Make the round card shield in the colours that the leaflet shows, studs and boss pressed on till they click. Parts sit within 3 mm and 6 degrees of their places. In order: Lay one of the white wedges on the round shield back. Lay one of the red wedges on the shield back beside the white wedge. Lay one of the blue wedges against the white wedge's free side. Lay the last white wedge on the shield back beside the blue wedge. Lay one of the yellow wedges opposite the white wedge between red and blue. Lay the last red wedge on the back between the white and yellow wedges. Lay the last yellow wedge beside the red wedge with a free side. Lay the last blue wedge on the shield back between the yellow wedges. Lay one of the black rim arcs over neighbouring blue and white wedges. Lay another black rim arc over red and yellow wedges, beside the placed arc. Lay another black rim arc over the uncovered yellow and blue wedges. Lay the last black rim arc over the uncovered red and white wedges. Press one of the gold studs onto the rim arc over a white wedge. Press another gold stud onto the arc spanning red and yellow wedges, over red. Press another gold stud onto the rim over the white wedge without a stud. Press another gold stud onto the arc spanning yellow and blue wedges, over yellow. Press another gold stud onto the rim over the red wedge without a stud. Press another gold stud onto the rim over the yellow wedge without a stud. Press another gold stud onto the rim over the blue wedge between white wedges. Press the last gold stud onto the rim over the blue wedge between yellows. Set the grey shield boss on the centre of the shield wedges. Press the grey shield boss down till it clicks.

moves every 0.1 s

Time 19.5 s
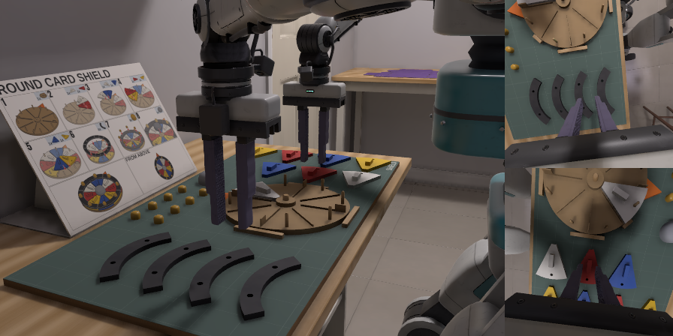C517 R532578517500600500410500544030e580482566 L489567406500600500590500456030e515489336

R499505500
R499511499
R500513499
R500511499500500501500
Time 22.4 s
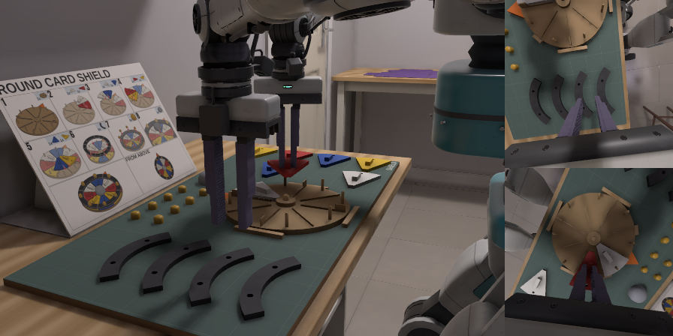C517 R514572487500600500400500508011e557482544 L489567406500600500590500456030e515489336

R497508494500498500500
hold
hold
R500500501
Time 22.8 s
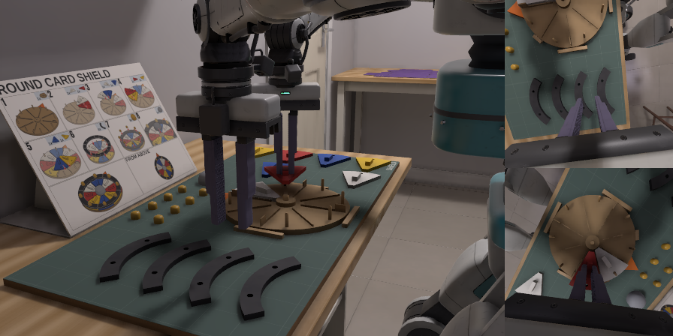C517 R513574485500600500400500506011e556483542 L489567406500600500590500456030e515489336

hold
hold
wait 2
R500501500
R500502500
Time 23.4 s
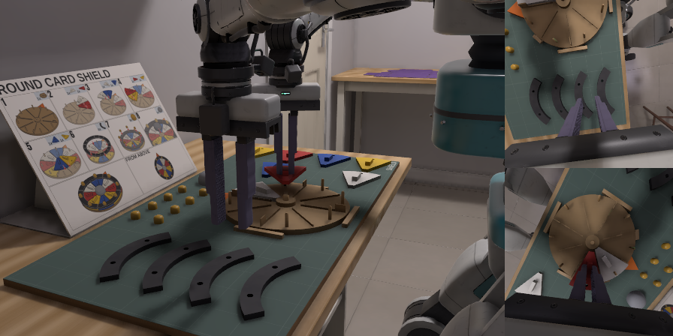C517 R513574485500600500400500506011e556483542 L489567406500600500590500456030e515489336

R500504500
R500505500
R500505500
R500505500
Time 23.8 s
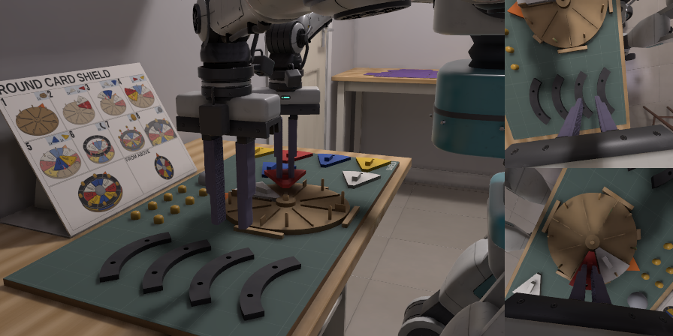C517 R513576485500600500400500506011e556484542 L489567406500600500590500456030e515489336

R500505500
R500505500
R500504500
R500504500
